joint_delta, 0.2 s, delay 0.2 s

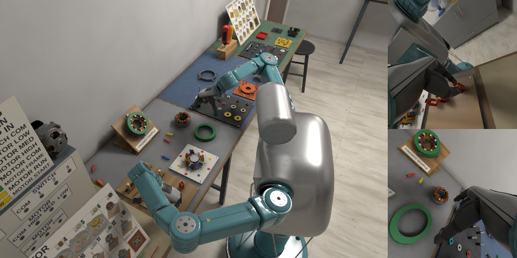R joints 132 74 -99 137 71 -88 77, 468 -299 124, 0 0 -100, 97 -26 0, 72, tips 16 -12 123, 15 106 124, 6 43 74. L joints 111 39 -98 84 126 -107 -122, 476 233 47, 0 0 -100, 99 17 0, 4, tips 15 -32 125, 16 -59 126, 7 -43 74. Torso joints 168. Base. Camera 245 750 1062, 18 -68 -71, -97 -26 0

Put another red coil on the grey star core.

Rt500501500i500501500m500500500 L506500504500504493504496t501488496i502512496m500500497 B500500500
